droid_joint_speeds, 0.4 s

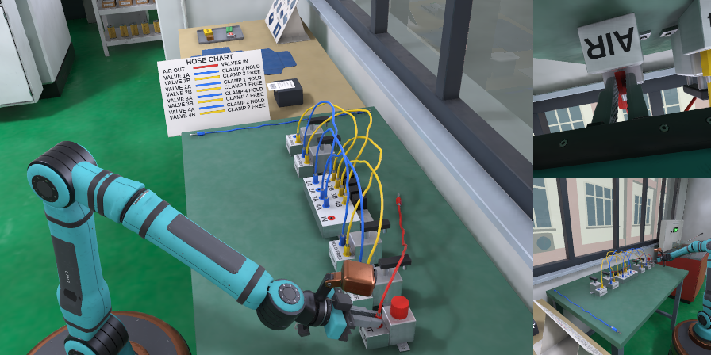R joints 4 4 114 90 30 -105, 827 53 66, 80 44 -42, -48 88 0, 12. Base. Camera 939 -778 1001, -31 77 -55, 94 34 -7

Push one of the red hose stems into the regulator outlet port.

[0.00, 0.00, -0.03, -0.07, 0.01, 0.07, 1.00, 0.000, 0.000, 0.000]
